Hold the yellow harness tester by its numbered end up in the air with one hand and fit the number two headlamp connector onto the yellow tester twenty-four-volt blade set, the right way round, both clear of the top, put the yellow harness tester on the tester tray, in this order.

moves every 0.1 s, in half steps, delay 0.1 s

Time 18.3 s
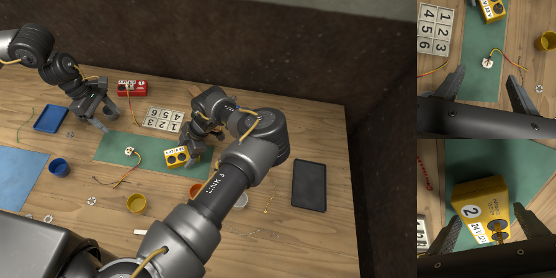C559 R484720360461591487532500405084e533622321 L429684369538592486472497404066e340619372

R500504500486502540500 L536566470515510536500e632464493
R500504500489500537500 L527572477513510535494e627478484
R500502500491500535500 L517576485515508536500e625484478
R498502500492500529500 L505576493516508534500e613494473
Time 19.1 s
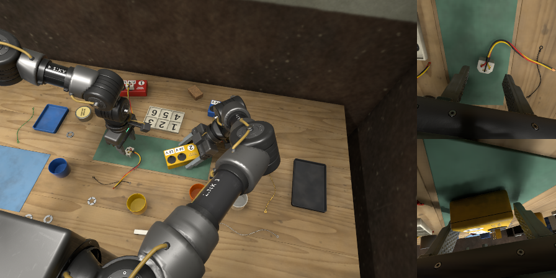C559 R484721360429567477531500405084e530634321 L436710363495600502462500407054e383613366

L498512500
hold
hold
hold
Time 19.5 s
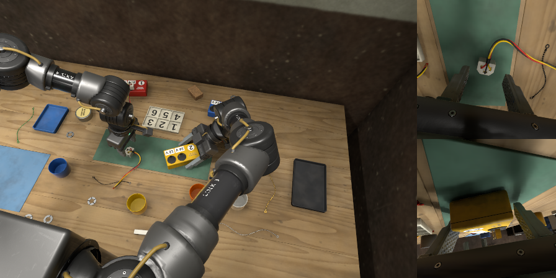C559 R484721360429567477531500405084e530634321 L435712364492600504461500408054e388615364

L498512500
L498524502
L498534502500498498500
L498536502
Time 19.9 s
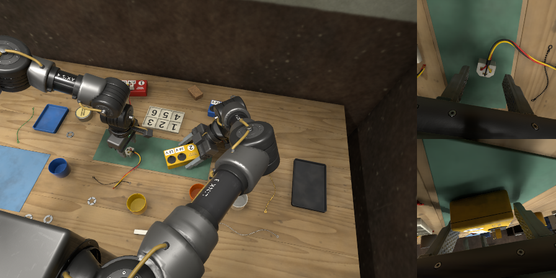C559 R484721360429567477531500405084e530634321 L435715364492600503461500408054e388617364

L496534501
L496528501
R500500502 L500520500
L500516498
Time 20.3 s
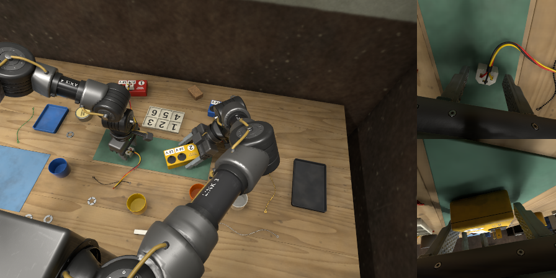C559 R484721360429567477531500405084e530634321 L434721364492600504462500408054e387621364

R498500502
hold
hold
R500500500500500500460 L500500502500500500460
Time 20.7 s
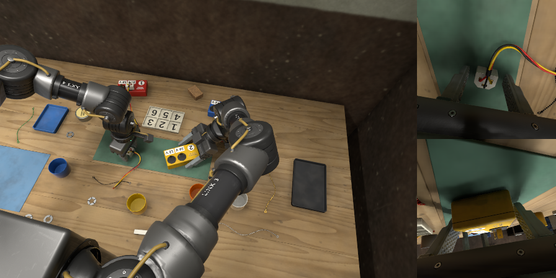C559 R484721361429567477531500405084e530634321 L434723364493600504461500408054e388623364

R500500500500500500460 L500500500500500500460
R500500500500500500460 L500500500500500500460
R500500500500500500460 L500500500500500500460
R500500500500500500490 L500498500500500500464
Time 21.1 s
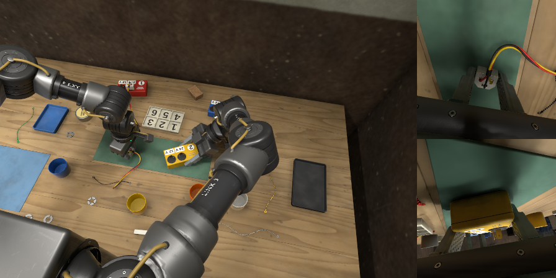C559 R484721361429567477531500405065e530634321 L435723364493600504461500408032e388623364

R500500500500500500490
R500500500500500500490
L500500500
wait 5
R500482500 L500480500
R500462500 L500458500500502500500
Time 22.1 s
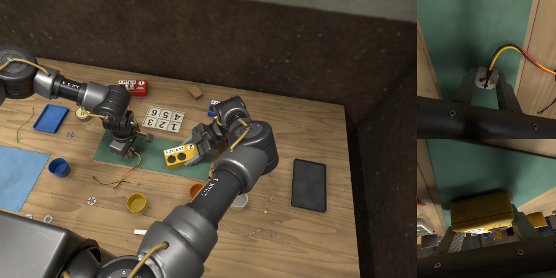C559 R484721361429567477531500405065e530634321 L435723364493600504462500408031e388623364

R500432502500502498500 L500436502502510500500
R498416500501506496500 L500428500502522498500
R493402505502514490500 L500422500505534497500
R484404509503520484500 L500424500505538497500
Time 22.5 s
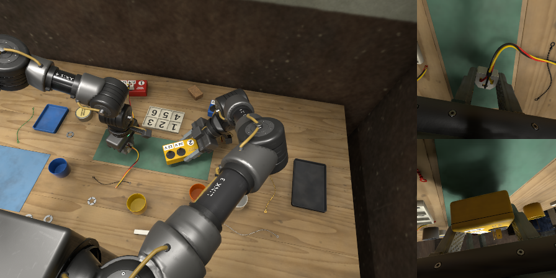C559 R484711361430568478529500404065e535627319 L435713364493600505456501410031e386615365

R466416518503524482500 L502426500507540497500
R448434524503524482500e512464490 L502426502507542495500
R440456527503522486500 L502426500505542495500
R442472525502518488500 L502426502503542494500
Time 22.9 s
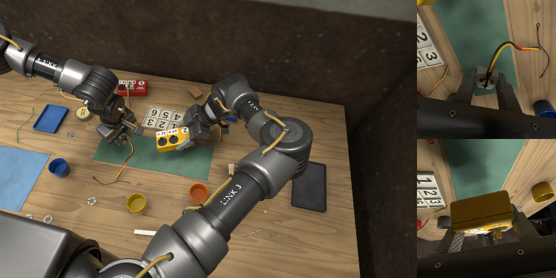C559 R478695364436576490515500401065e542619314 L435698364498599511434507425031e383603365

R453484519500514490500 L504426501503542494500
R469488514499510494500 L510426500503542494500
R484494507501506496500 L520430500505540495500
L533438500503540494500
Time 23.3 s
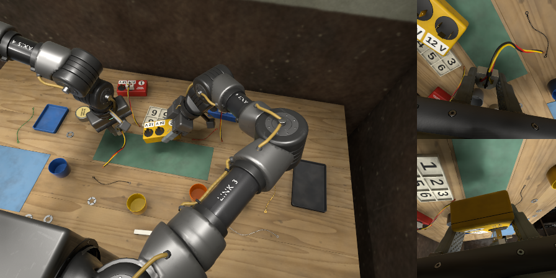C559 R469691368441581497505499400065e539617317 L436684365505599513416511447031e378591365

L551452500504542493500
L564470498502542492500
L567490499502538492500
L565500499502534492500
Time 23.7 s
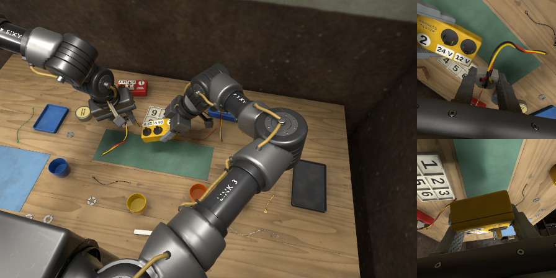C559 R468691368442581498504500400065e539617317 L444674365513598513405516472031e379585363

L555508499501530494500
L549510499501526494500
L543514498501518496500
L540516502
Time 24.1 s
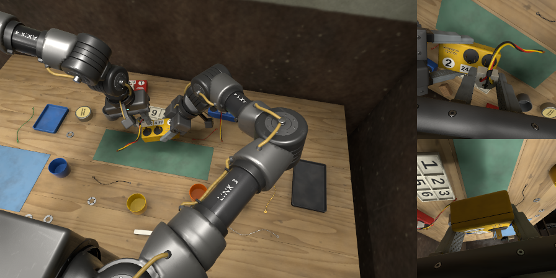C559 R468691368441581498504500400065e539617317 L456675365519598510402520493031e385587361

L535516501
L526512501
L515506499
hold
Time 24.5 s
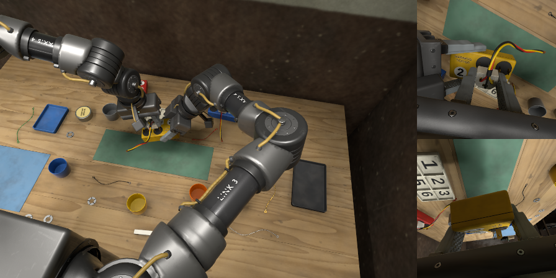C559 R468691368441581498504500400065e539617317 L463678365520598509402520496031e391590360

hold
R498498500
hold
hold
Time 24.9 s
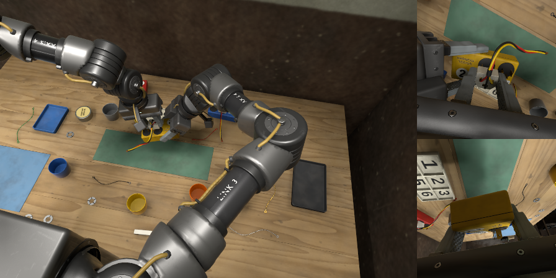C559 R468691368441581498504500400065e539617317 L463679365520597510402521496031e391590359

L500502498498500500500
L500504498498500502500
L500508498496500501500
L502508498
hold
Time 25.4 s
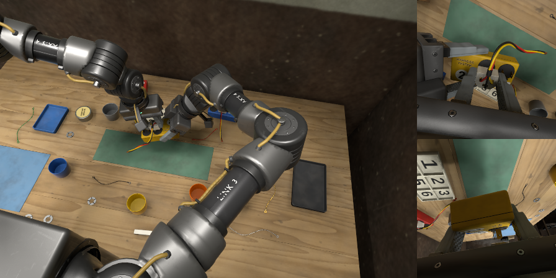C559 R468691368441581498504500400065e539617317 L463680365520598508402520496031e392591359

L502504500
L500504500
L500506498
L500508498
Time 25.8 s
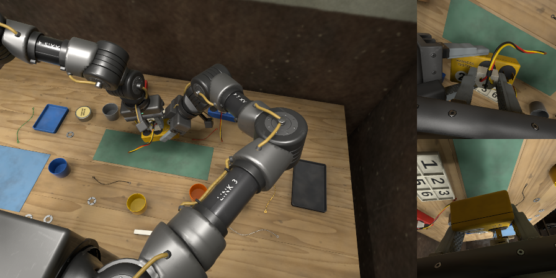C559 R468691368441581498504500400065e539617317 L464681365520598507402520496031e392592359

R500496500 L500508500
L500506500
hold
R498496500
hold
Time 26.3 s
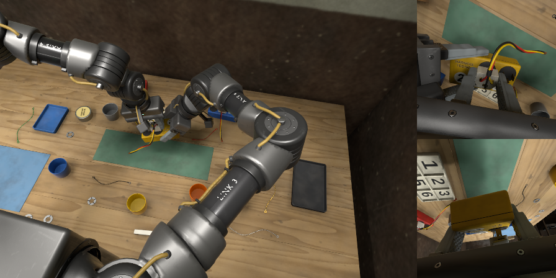C559 R468691368442581498504500400065e539617317 L464682365520598508402520496031e392592359

hold
R498494500 L502506498
R496494499 L504512499
R494490499 L506518499505498497500
R490486500 L510522500510498492500
R488484500 L510518500503498482500
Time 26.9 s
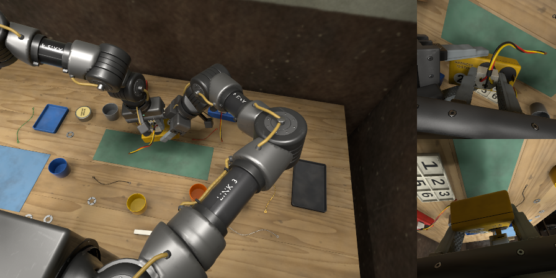C559 R468691368442582498504500400065e539617317 L464683365520598508402520496031e393593359

R486480499 L510516500492502478500
L508514500482504488500
L508516502478504506500
L512516500492500519500
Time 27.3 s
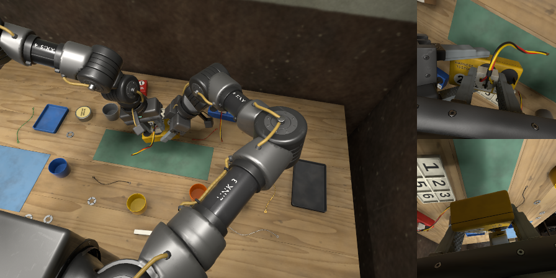C559 R468691368444583498503500400065e539616317 L464684365528596506404528496031e387595363

L515516499510496520500
L513516498524494505500
L511516498523496486500
L506516501507498475500
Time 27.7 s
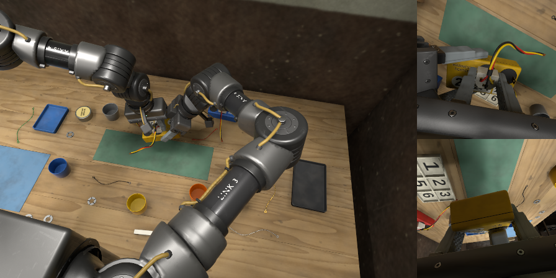C559 R469691368443582498504500400065e539617317 L465684365517598508402518496032e395594358

L506516503491502474500
L508516502480504490500
L512516500478506506500
L515514499492502519500
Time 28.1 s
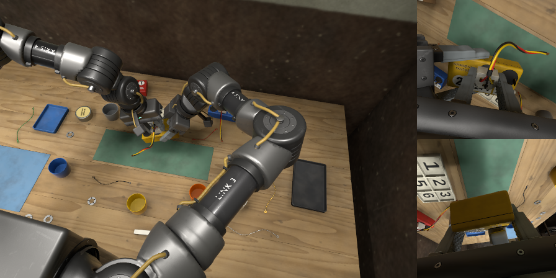C559 R468691368444583498503500400065e538616317 L464685365528596506404529496031e388596363

L513514498508498520500
L509514498513496507500
L506514499508498491500
R484488501 L504508501502500488500
